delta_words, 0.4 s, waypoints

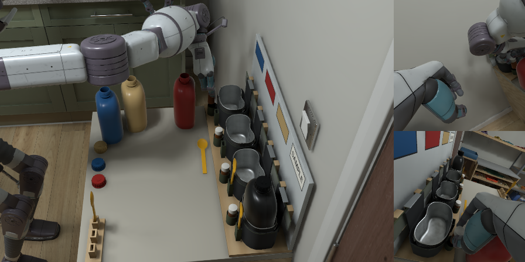R 64 976 1192, 23 97 -2, -7 0 -100, 8, tips 21 37 153, 24 77 155, 9 55 79. L -129 819 1454, 15 99 2, -99 15 -7, 23, tips 21 -36 153, 29 -80 155, 5 -80 155. Base. Camera 1102, 1 70 71, 100 -1 0

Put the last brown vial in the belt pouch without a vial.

R down 1 near 2 tipright 1 close 8t501511497i502489497m500500500 L left 1 near 1 tipright 1 open 1t500500500i500499500m500500500 B500500500
